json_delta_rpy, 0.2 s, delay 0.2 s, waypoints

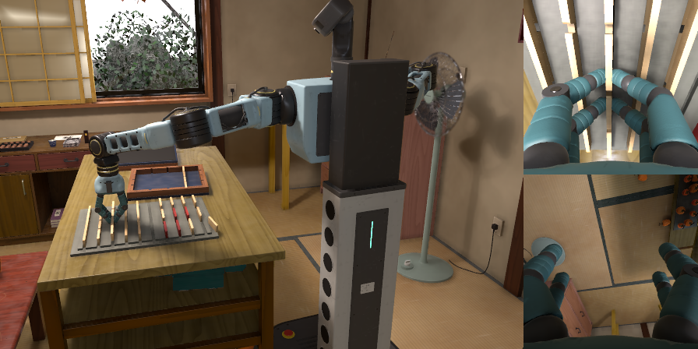R 458 -237 151, 0 0 -100, 26 97 0, 102, tips 18 -59 131, 19 59 131, -19 59 131, -19 -59 131. L 159 688 37, 0 0 -100, -7 -100 0, 0, tips 18 6 130, 19 -10 131, -19 -10 130, -19 6 130. Base. Camera -1193 705 587, 89 -32 -31, -34 -94 0

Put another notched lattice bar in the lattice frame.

{"right": {"position": {"x": -0.2, "y": -1.2, "z": -0.3}, "rotation": {"roll": 0.5, "pitch": -0.1, "yaw": 0.1}, "thumb": {"thumb_x": 0.5, "thumb_y": 1.0, "thumb_z": 0.4}, "index": {"index_x": 0.0, "index_y": -0.3, "index_z": -0.4}, "middle": {"middle_x": 0.0, "middle_y": -0.3, "middle_z": -0.4}, "ring": {"ring_x": 0.0, "ring_y": 0.8, "ring_z": -0.2}}, "left": {"position": {"x": 24.8, "y": -19.6, "z": 60.0}, "rotation": {"roll": 0.2, "pitch": -0.1, "yaw": -0.7}, "thumb": {"thumb_x": 0.0, "thumb_y": -29.7, "thumb_z": -21.1}, "index": {"index_x": 0.0, "index_y": 43.1, "index_z": -36.6}, "middle": {"middle_x": 0.0, "middle_y": 41.0, "middle_z": -34.3}, "ring": {"ring_x": 0.0, "ring_y": -38.5, "ring_z": -33.8}}, "base": {"forward": 0.1, "left": -0.2, "turn_left": 0.0}}
